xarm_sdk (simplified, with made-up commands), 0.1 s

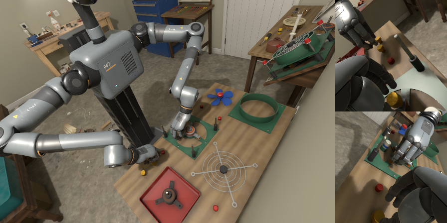R 404 -232 68, 0 0 -100, 31 95 0, 30, tips 17 24 124, 26 70 124, 6 70 124, -13 40 66. L 434 -29 49, 0 1 -100, 10 100 1, 37, tips 17 -20 123, 26 -74 125, 6 -73 125, -13 -40 67. Base. Camera 773 -376 731, -51 47 -72, 80 57 -20
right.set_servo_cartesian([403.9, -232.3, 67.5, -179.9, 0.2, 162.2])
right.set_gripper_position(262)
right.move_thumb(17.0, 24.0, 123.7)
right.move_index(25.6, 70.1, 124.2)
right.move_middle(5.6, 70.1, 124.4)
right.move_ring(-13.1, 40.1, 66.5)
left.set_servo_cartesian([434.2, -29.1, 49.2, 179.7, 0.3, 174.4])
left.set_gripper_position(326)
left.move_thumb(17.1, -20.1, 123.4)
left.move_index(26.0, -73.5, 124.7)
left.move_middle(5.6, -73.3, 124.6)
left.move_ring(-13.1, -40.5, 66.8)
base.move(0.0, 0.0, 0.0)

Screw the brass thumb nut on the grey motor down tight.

right.set_servo_cartesian([403.3, -231.7, 68.2, -179.9, 0.3, 162.2])
right.set_gripper_position(264)
right.move_thumb(17.0, 23.8, 123.7)
right.move_index(25.2, 70.3, 124.3)
right.move_middle(5.6, 70.3, 124.5)
right.move_ring(-13.1, 40.0, 66.6)
left.set_servo_cartesian([430.9, -27.0, 49.0, 179.7, 0.3, 189.6])
left.set_gripper_position(269)
left.move_thumb(17.5, -25.4, 122.4)
left.move_index(26.0, -70.6, 124.2)
left.move_middle(5.6, -70.9, 123.6)
left.move_ring(-13.1, -40.5, 66.9)
base.move(0.1, 0.0, 0.0)
